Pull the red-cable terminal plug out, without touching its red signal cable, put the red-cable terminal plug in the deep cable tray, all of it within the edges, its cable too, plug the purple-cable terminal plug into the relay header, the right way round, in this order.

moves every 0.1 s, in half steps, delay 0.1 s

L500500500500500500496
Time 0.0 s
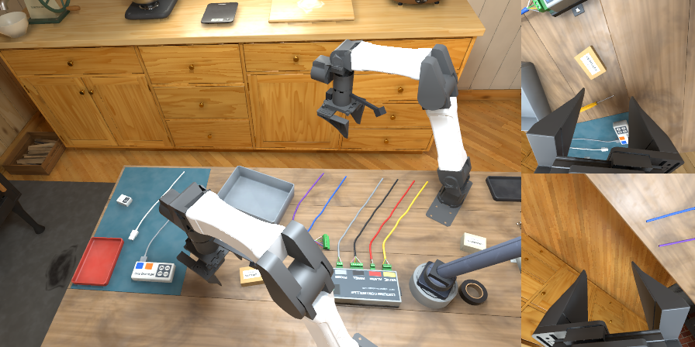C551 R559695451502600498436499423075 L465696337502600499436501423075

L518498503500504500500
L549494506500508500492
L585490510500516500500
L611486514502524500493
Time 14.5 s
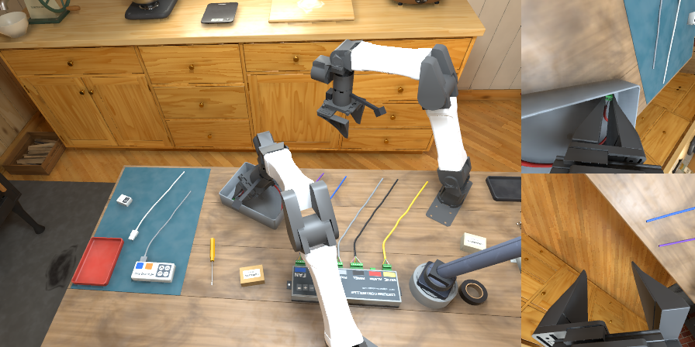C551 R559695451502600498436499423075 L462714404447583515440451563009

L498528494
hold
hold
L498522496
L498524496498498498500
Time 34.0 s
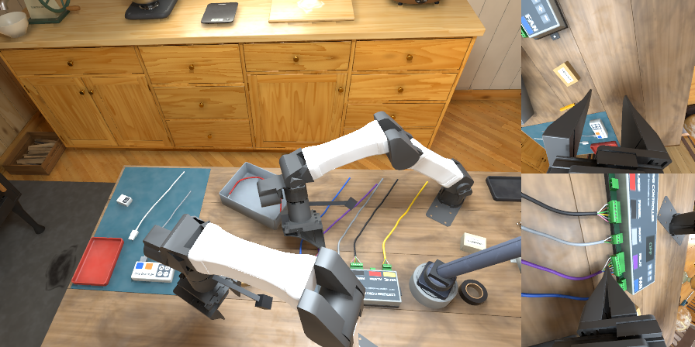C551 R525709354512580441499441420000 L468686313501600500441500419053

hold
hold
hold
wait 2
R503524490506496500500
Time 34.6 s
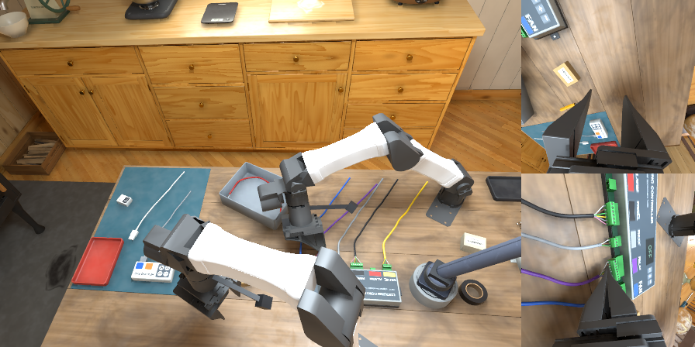C551 R525710353512579440499440420000 L468686313501600500441500419053

R501532488512494505500
R501530490
R502522494506498502500
hold
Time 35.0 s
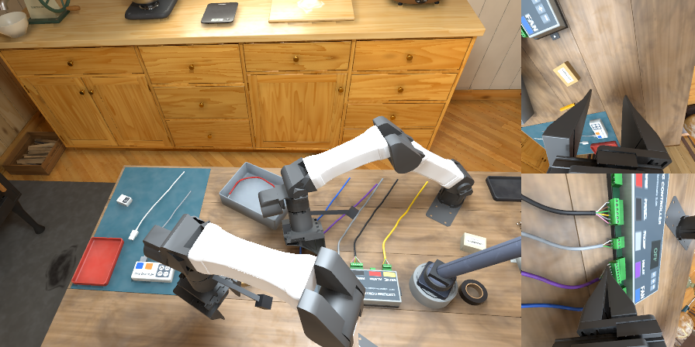C551 R525713351511582444503444417000 L468686313501600500441500419053

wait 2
R499506490500500500500
R499502482496498500500
R498502474492498501500
R495502466490498501500
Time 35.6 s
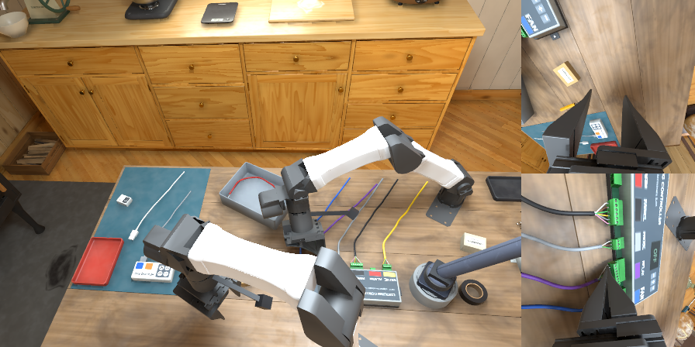C551 R526713350512582444503443418000 L468686313501600500441500419053

R497502456486498501500
R496504444484496501500
R497504434480494503500
R500498414472492504500
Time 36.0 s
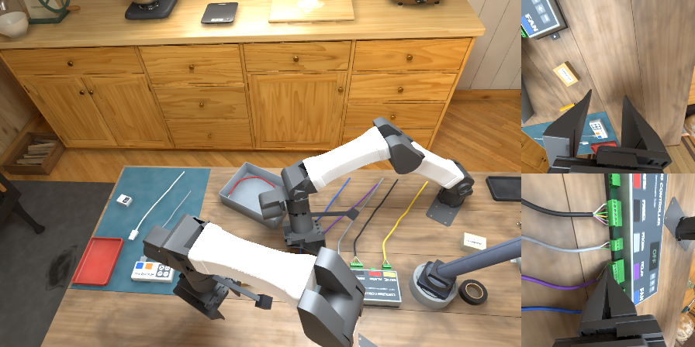C551 R526714350512582444503443418000 L468686313501600500441500419053

R511486349448482506500
R529468275420470508500
R553446213394456508500
R575426163372444506500
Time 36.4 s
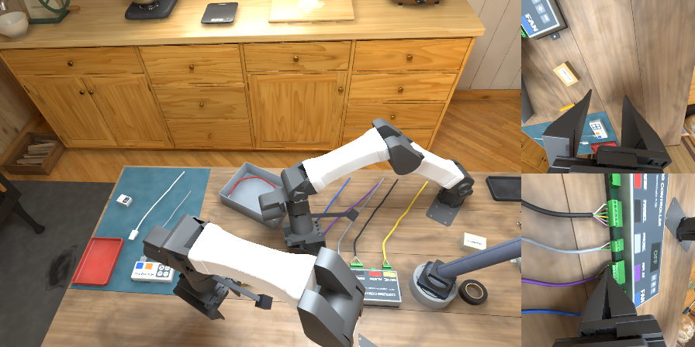C551 R526714347512581442503441419000 L468686313501600500441500419053

R500500500500500500500 L500500500500500500500
R500500504
hold
L500500500
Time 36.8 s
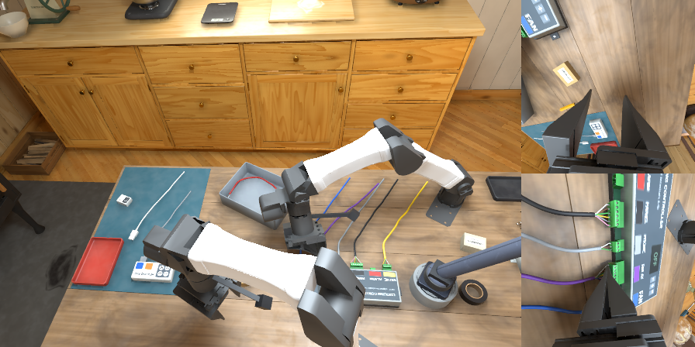C551 R526714349512584447507446416000 L468686313501600500441500419053

R500498478
L500500498
R497500482490508495500
R493502490493516492500
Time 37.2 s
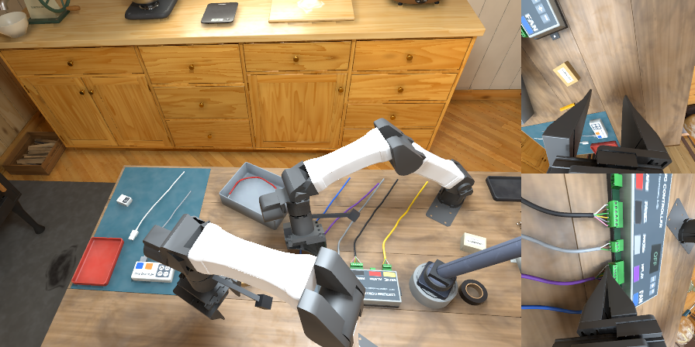C551 R526713350512584447504446416000 L468686313501600500441500419053

R490500497493520490500
R490496499489516493500
R488496499490512497500
hold
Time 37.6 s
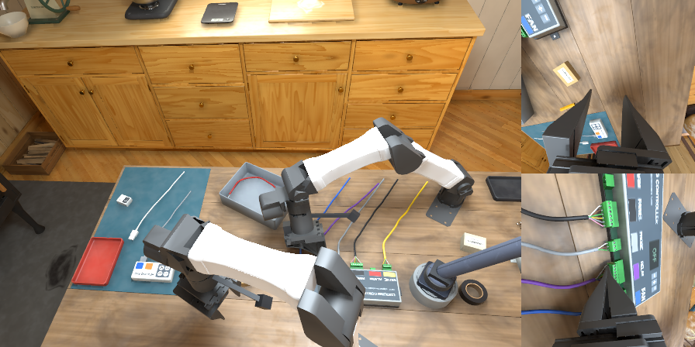C551 R526713350512582444495444417000 L468686313501600500441500419053

hold
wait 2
R484496503490504503500
R482494507486502505500
R481490509484500507500
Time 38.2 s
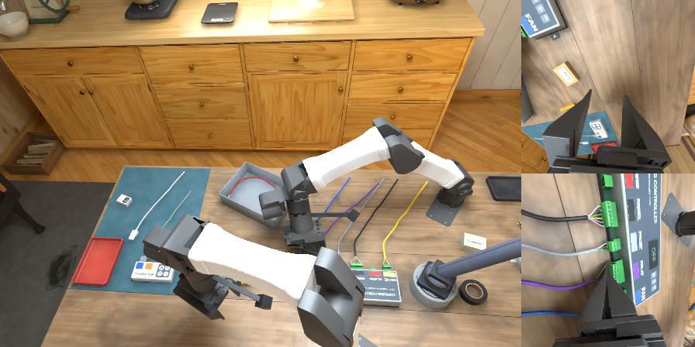C551 R526713351512581442496442418000 L468686313501600500441500419053

R479488512486502507500
R479488514
hold
hold
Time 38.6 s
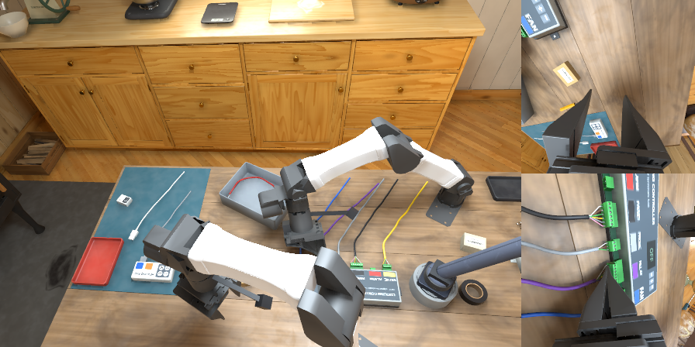C551 R526713351513579440498440420000 L468686313501600500441500419053

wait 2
R477484520
R476480526
R474476532
R473474538
R475476538
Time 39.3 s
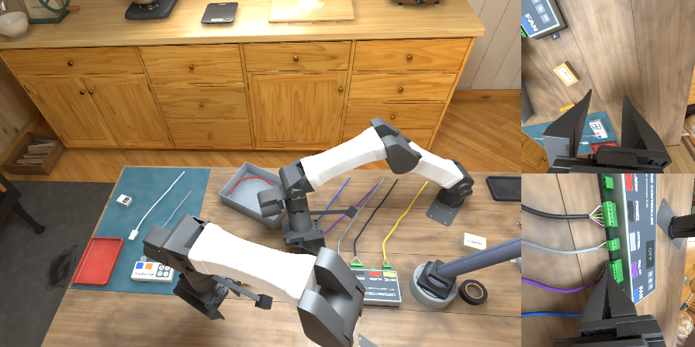C551 R525712352513578439497438421000 L468686313501600500441500419053

hold
hold
hold
hold
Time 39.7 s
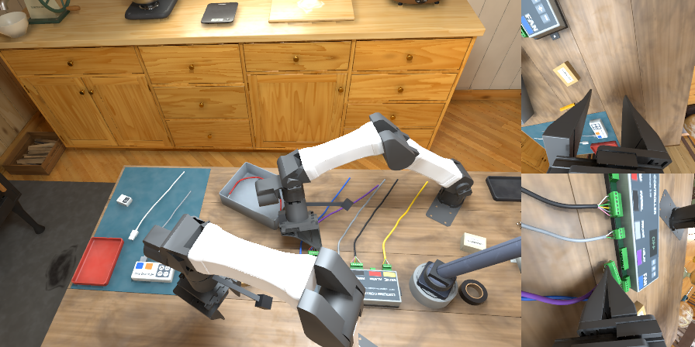C551 R523711356510578438496438422000 L468686313501600500441500419053

R501486508498498506500
R507486516500498506500
R513492519
R512496521
R505500520500500506500
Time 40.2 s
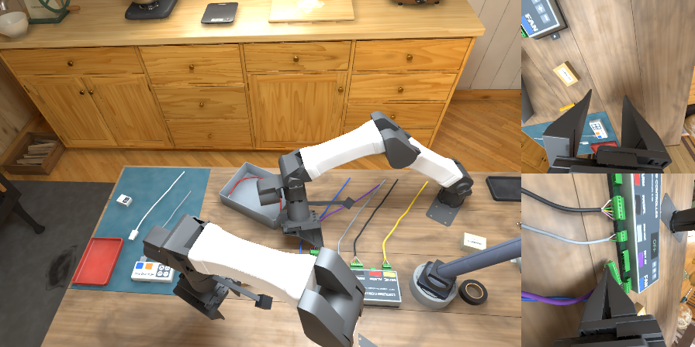C551 R525711358511578438497438421000 L468686313501600500441500419053

R503500516
hold
R498492506500500504513
hold
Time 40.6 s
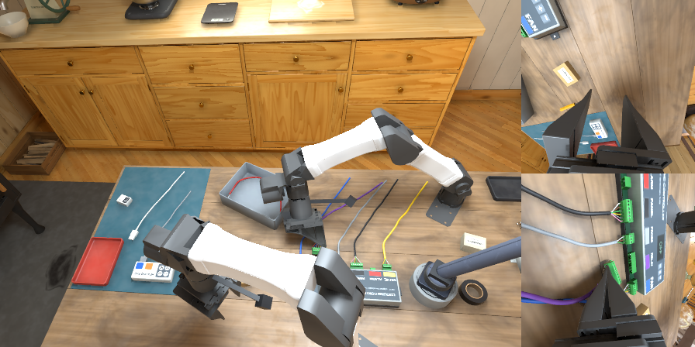C551 R526713360510578438497438421000 L468686313501600500441500419053

hold
hold
hold
hold
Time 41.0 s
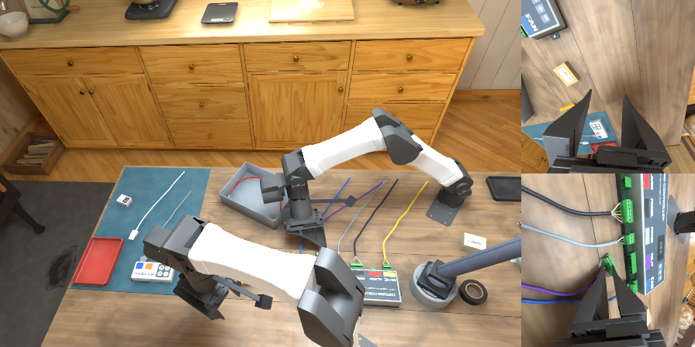C551 R526713360511578438497438421013 L468686313501600500441500419053

hold
hold
R498452504501500508500
R500414504 L504500502
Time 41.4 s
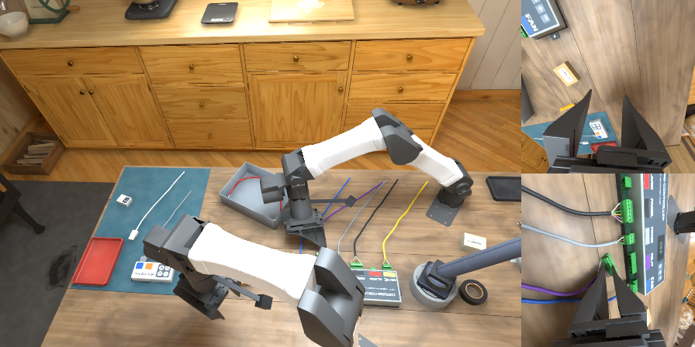C551 R526713360511578438497438421013 L468686313501600500441500419053

R499384514503502510500 L527504516500508502500
R496380532509508513497 L553508532500516506500
R503404568519516515500 L581510558503528510500
R510434604529526514497 L592508573505536512503
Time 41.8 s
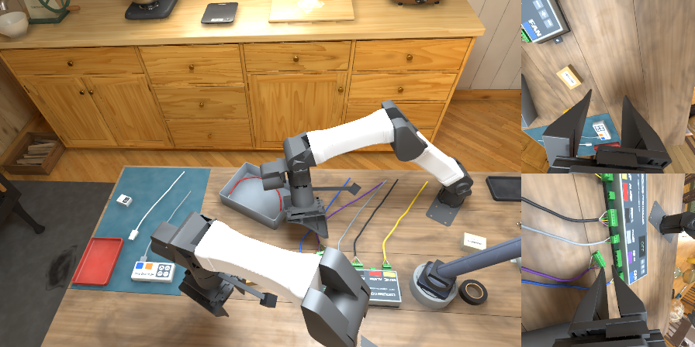C551 R526696363506580441497441420010 L474687317499600500435499424053

R514460629535532513500 L600516581507542512500
R521474641539536513500 L604526580507544510500
R520478637539538511500 L602536579507544508500
R520476631539538509500 L598542579507542508500
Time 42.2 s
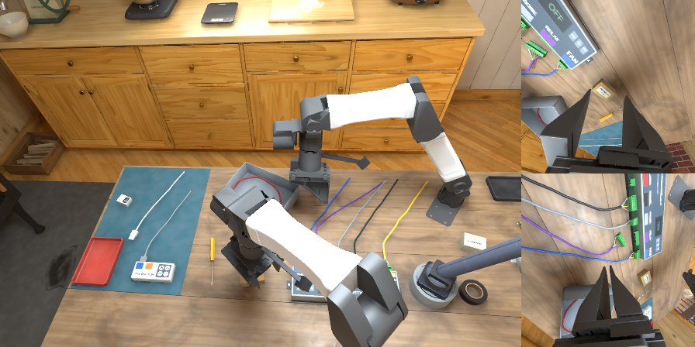C551 R529690387489591461484460410006 L493691333494600506417498445056

R515472623537536509500 L596550575504540506500
R512468613535534507493 L593556569502536504500
R511472597529528506500 L587560560500530502500
R510478581524524502500 L580560552500524500500
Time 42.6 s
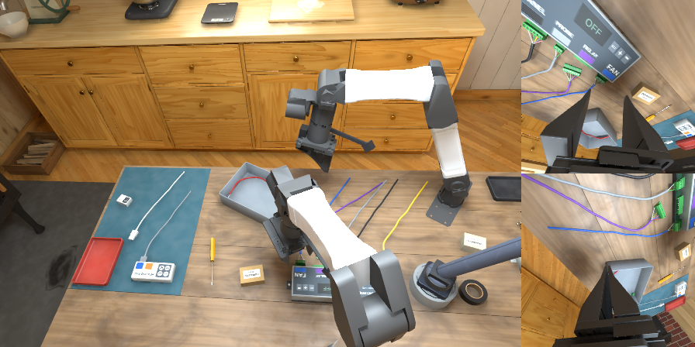C551 R532686409480597486465480408000 L510700347493599512405498468056

R507486562518518501500 L565552543502518500500
R503492546512514499500 L549544538502514502500
R502496528 L532528532504510502500
L524518528504508502500
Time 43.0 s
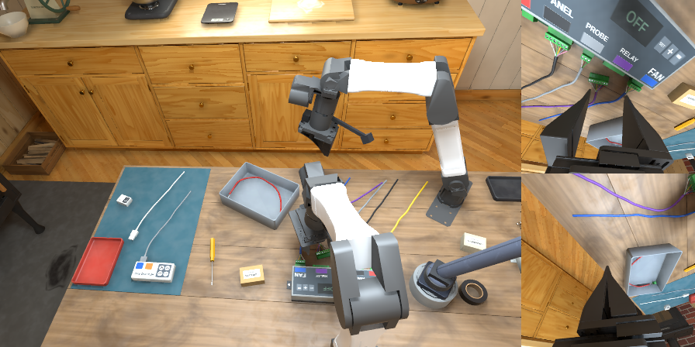C551 R533685419480598498456489411000 L521707356495599516402498479056

L513510519
L507506510
hold
hold
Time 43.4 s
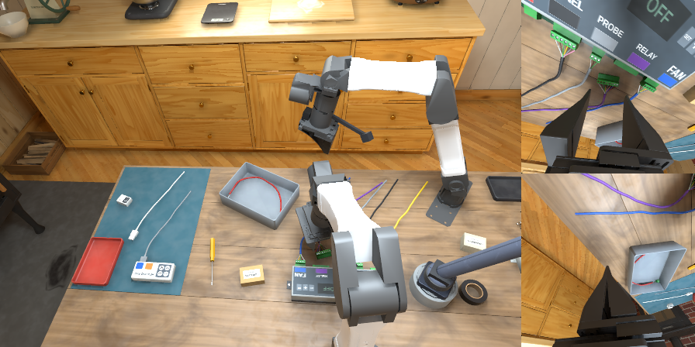C551 R533685420480598498456489411000 L524709358495598517402498482056

hold
L502524502498498502500
L504546498496498502497
L506556496496498502500
L506550494
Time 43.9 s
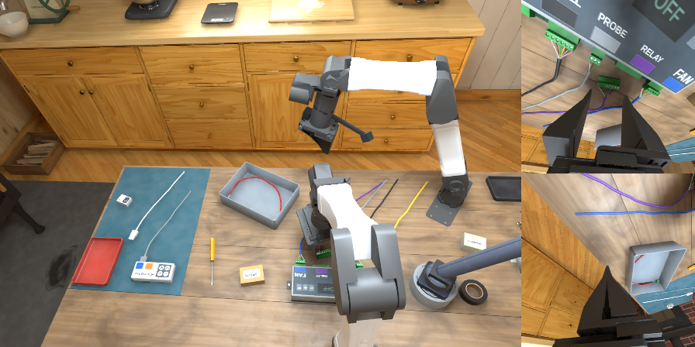C551 R533685420480598498456489411000 L524714358495599516402498481053

L504540496
L502532496
L500524496
hold
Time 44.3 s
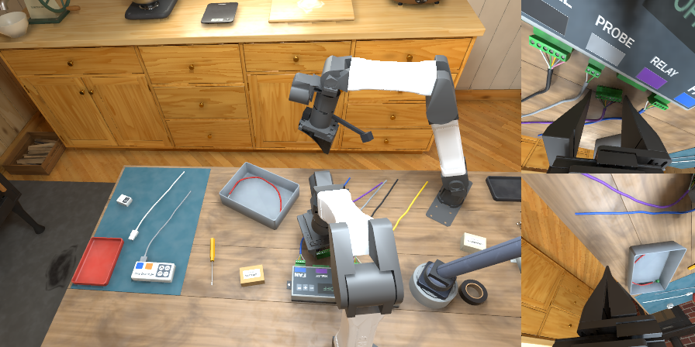C551 R533685420480598498456489411000 L524719358495599516402498481053

hold
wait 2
L500508496498500502460
L500508496498500502460
L502510496498500500460
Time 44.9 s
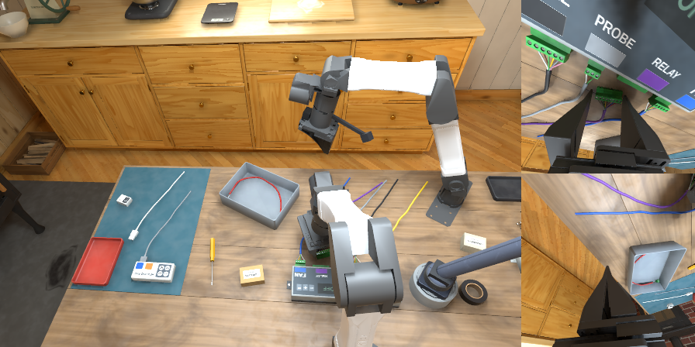C551 R533685420480598498456489411000 L524719358494598516402497481040

hold
L500498498496504500500
L498478502494510500500
L496468502486522499500
R500498504502502498500 L494476502476538498500
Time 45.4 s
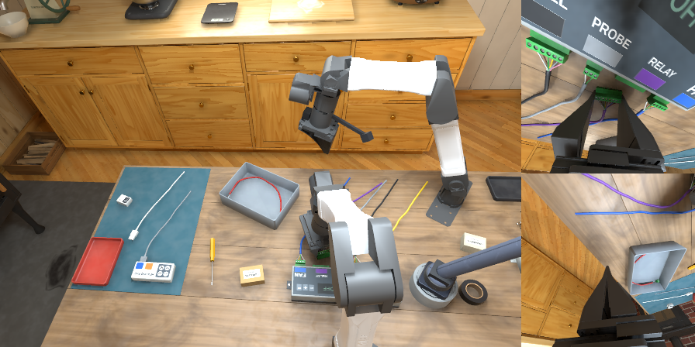C551 R533685420480598498456489411000 L524717358495599513401497485040

L492490495472544498500
L487498483472540496500
L488496477480528496500
L494498476
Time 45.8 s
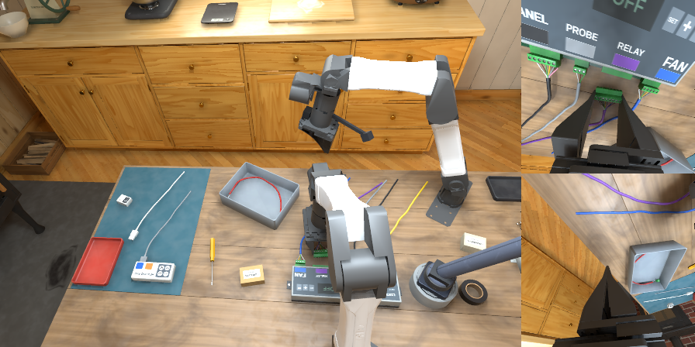C551 R533685420480598499456490411000 L522715355497600497401497510040

L497500482
hold
hold
L500494494502500498500
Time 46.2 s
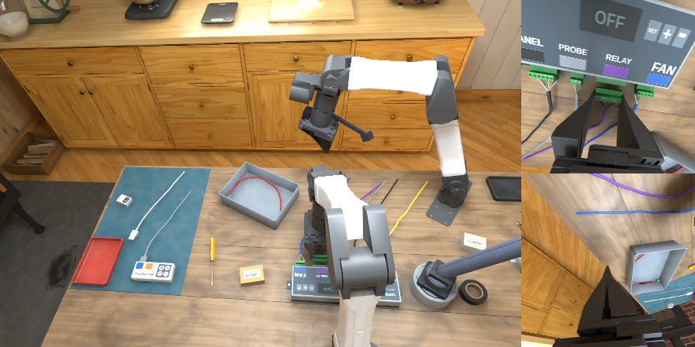C551 R533685420480598499456490411000 L521715353497600494401498514040

hold
hold
hold
L498492496506502498500
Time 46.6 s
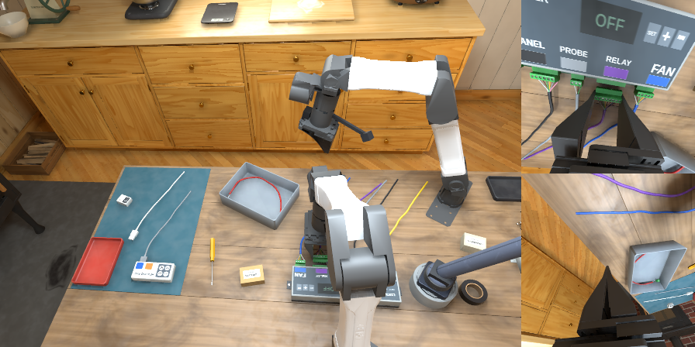C551 R533685420480598499456490411000 L521715353498600495401498514040

L498488496508504497500
L498490494508504497500
L499494492506504496500
hold
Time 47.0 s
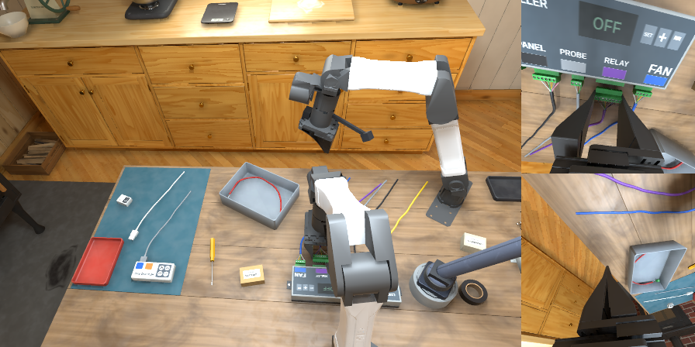C551 R533685420480598499456490411000 L521714352499600498401499517040

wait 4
L498498502500500500500
L500500506498500502500
L500502506496500502500
L498504504494500502500
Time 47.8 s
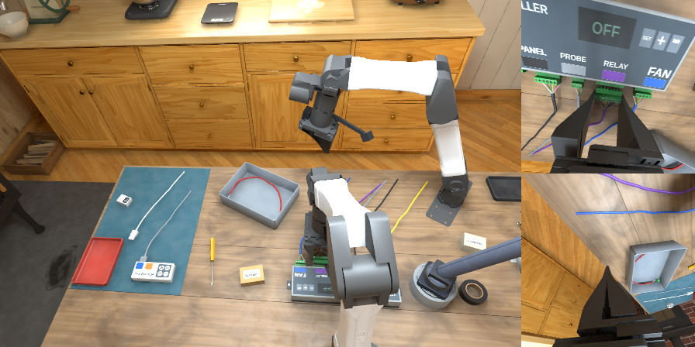C551 R533685420480598499456490411000 L521714352499600497401499517040

L500504504496500500500
hold
hold
L500500502
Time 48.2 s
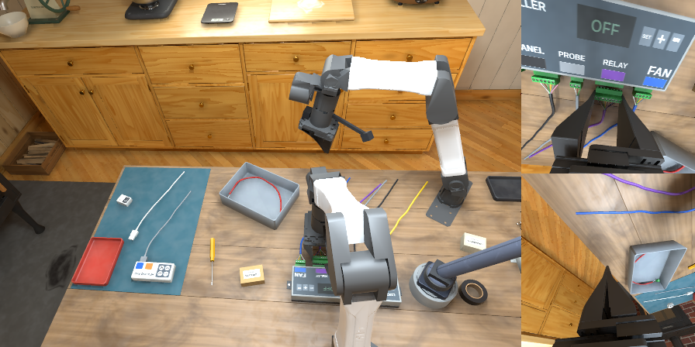C551 R533685420480598499456490411000 L521715352499600496401499517040

hold
hold
L504506496496500500500
L505512490
L503512488496500500500
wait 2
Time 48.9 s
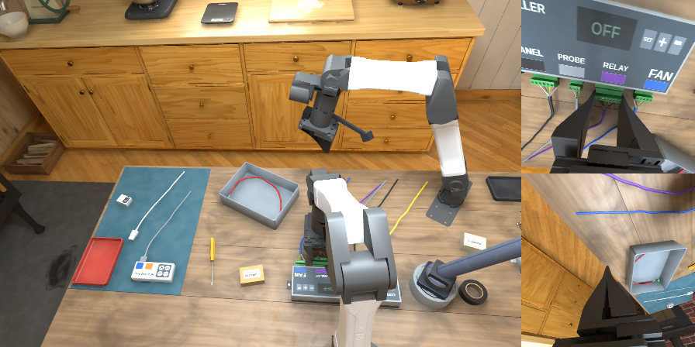C551 R533685420480598499456490411000 L521716351499600495401500517040

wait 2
L506502494500504498500
L505498490
L502496476494502498500
L499498464486500501500
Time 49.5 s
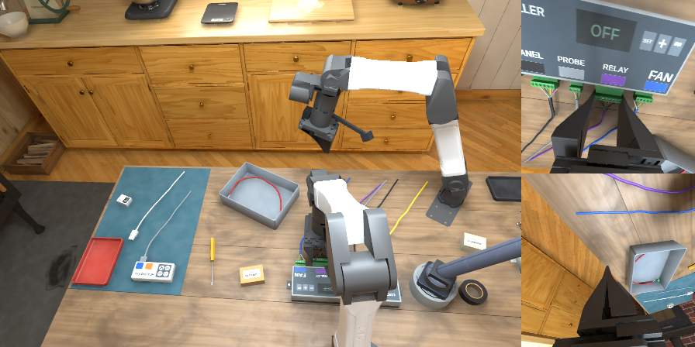C551 R533685420480598499456490411000 L521716350499600495402500518040

L500498452480500499500
L501496436474500500500
L503490408460500501500
L503484375444500500500
L500472338428498501500
L501458301408498501500
L502434261388498500500
L504412231370498500500
L504406229368498500500
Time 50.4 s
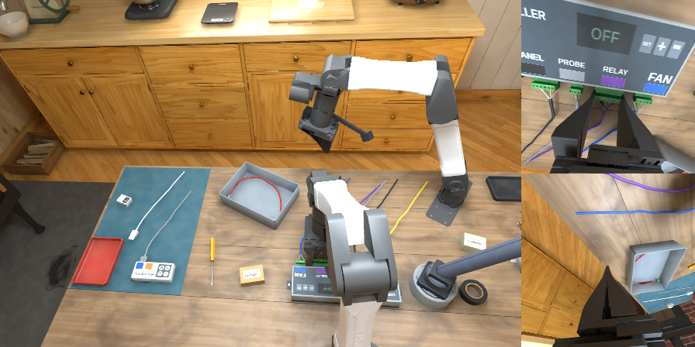C551 R533685420480598499456490411000 L520716348498600492402499518040

L504408235370498500500
L506428263386498499500
R500502504 L508446289402498499500
L509450293404498499500
L507452293
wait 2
L506458307410498503500
L503462319416500506500
L500462315414500508500
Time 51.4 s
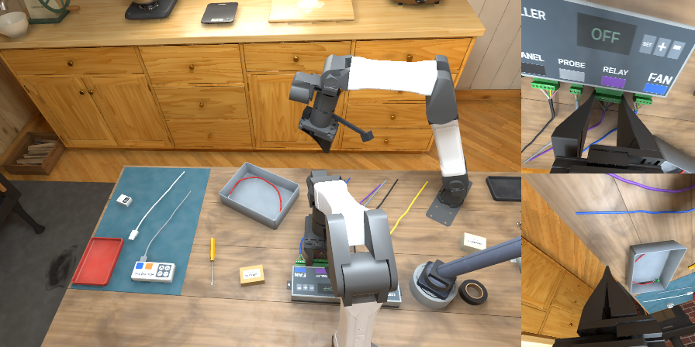C551 R533685420480598499456490411000 L521716349497600493401498517040

L498460308410500509500
L497456302406500505500
L499452298404498499500
L503450297403498495500
L505450299403498489500
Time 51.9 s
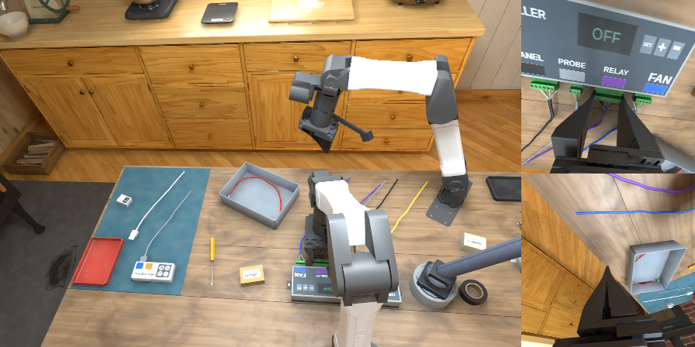C551 R533685420480598499456490411000 L520716349496600493401497517040

L507450297403496487500
L508448291399496488500
L504430263383498493500
L500414235368500500500
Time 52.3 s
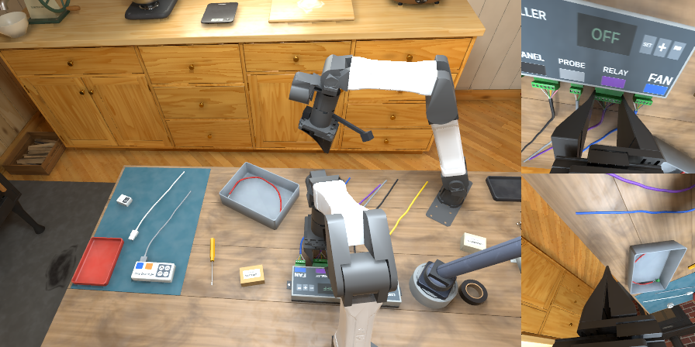C551 R533685420480598499456490411000 L520716348499600492401500517040

L500408231366500502500
L500410237368500504500
L502430263384500503500
L502450291400502499500
L501454297404502499500
hold
L501454295
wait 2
L501472331422502500500
L502486365440502500500
L505496403458502499500
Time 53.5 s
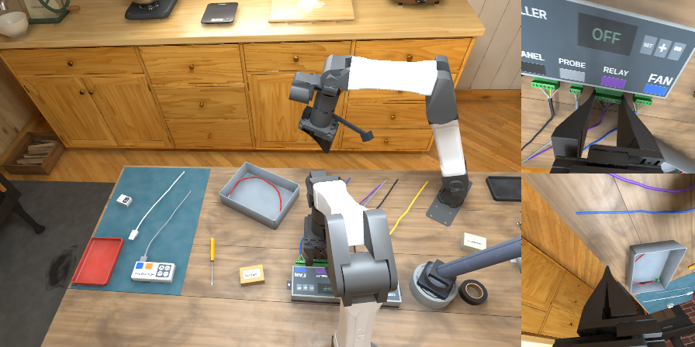C551 R533685420480598499456490411000 L521716349499600493401500516040

L505504435474502500500
L505504462484502499500
L505504484492504501500
L503502492496504500500
L504502498498504500513
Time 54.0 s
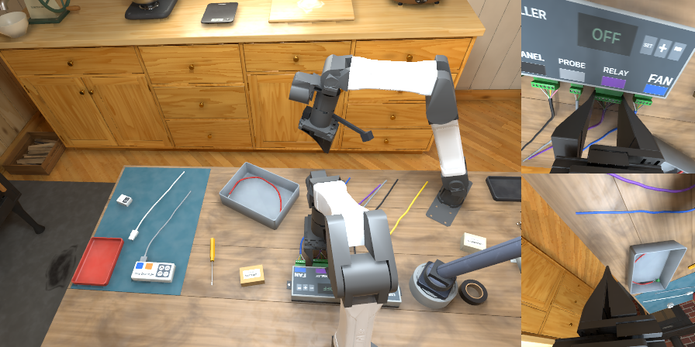C551 R533685420480598499456490411000 L521716350499600495401500517040

hold
L502500496498502500500
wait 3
L502474500502502500500
L500444502504502500500
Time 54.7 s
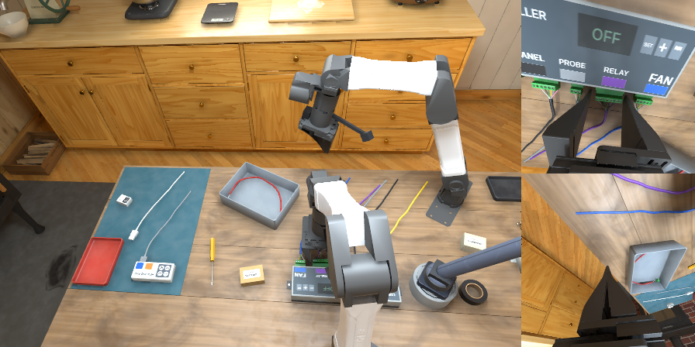C551 R533685420480598499456490411000 L522716350499600495401500517053

L492418501506496502500
L481408493506488502500
L456424469504472500500
L428444443500454498500
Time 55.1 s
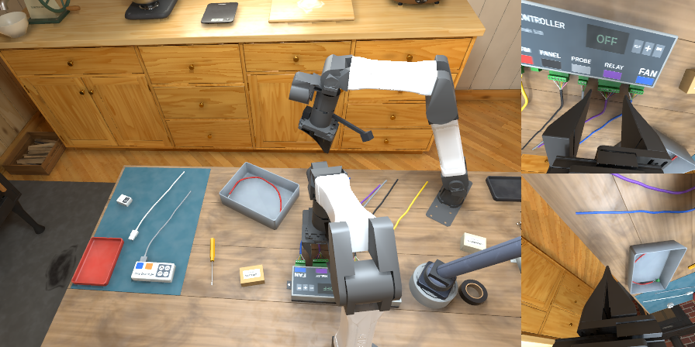C551 R533685420480598499456490411000 L520703348499600496401500513053

L410456428500442498500
R500504498498500498500 L406462423502438500500
R500510468492492497500 L406462423504438500500
R497516432482480495500 L404460423506436500500
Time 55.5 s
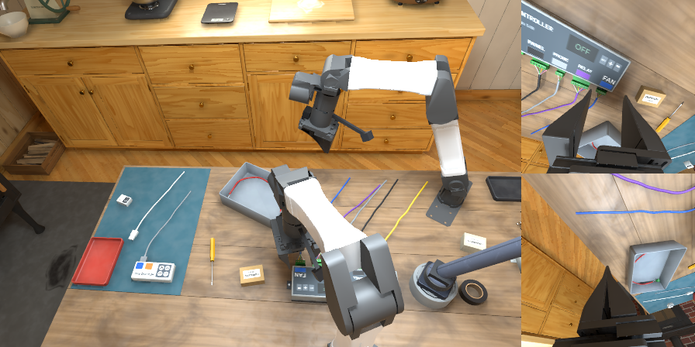C551 R533685419480598498456489411000 L502696337500600497403499477053

R488518395471468494500 L406464425504436498500
R480518369465460495500 L409466431502438498500
R475520357463460493500 L415470438502444498500
R475524359463460493500 L422478448502452498500
